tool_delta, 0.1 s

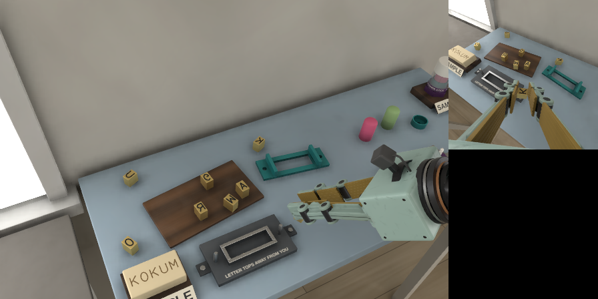R 168 613 440, -56 72 41, 62 3 79, 25. Camera 717, 2 73 68, 100 -3 0

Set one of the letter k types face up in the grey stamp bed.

R506490506520501486490
